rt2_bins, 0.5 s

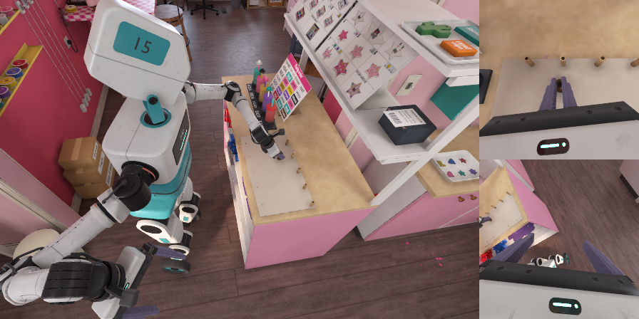R 211 -466 1191, 42 19 -89, -33 -88 -34, 128. L 570 231 891, 52 24 -82, 42 -91 0, 13. Base. Camera 378 -573 1878, -2 61 -80, 100 9 4

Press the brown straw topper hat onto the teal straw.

0 128 128 128 128 128 128 0 117 158 175 128 128 129 231 128 128 128
